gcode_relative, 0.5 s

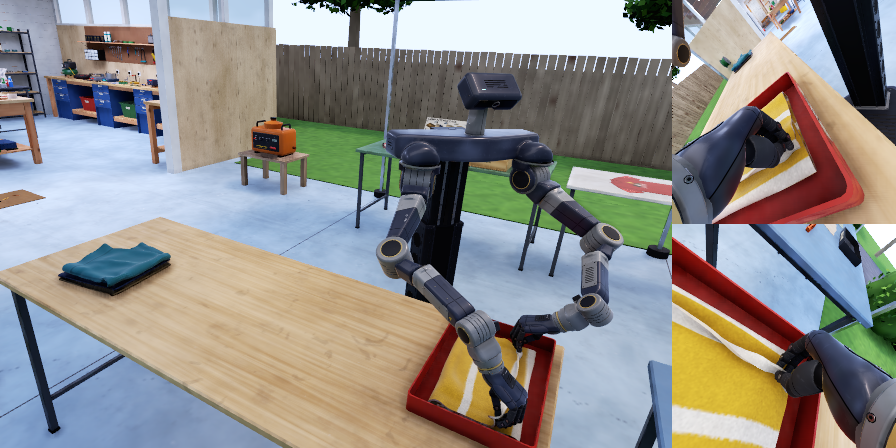R 637 -200 836, -8 -6 -99, 74 66 -10, 0, tips 17 42 122, 21 58 125, 4 56 125, -13 51 121, -28 53 109. L 417 27 837, -12 -13 -98, 69 71 -18, 0, tips 14 -58 117, 22 -48 123, 3 -53 124, -13 -50 122, -27 -51 109. Base. Camera 1284 -818 1627, -89 26 -37, 26 96 4

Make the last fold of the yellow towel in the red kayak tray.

T1 G91 G1 X3.2 Y2.9 Z1.0 A0.0 B0.0 C0.0 S15.0
T1 M100 (thumb) -6.0 -43.7 20.1
T1 M100 (index) 1.3 25.2 9.7
T1 M100 (middle) -0.6 16.4 5.6
T1 M100 (ring) 0.0 8.7 0.0
T1 M100 (little) 0.1 10.0 0.0
T2 G91 G1 X2.9 Y3.1 Z0.9 A0.0 B0.0 C0.0 S10.6
T2 M100 (thumb) -4.7 39.6 18.6
T2 M100 (index) 2.7 -25.7 10.0
T2 M100 (middle) -1.5 -15.9 5.6
T2 M100 (ring) 0.0 -9.7 0.0
T2 M100 (little) 0.1 -10.7 -0.5
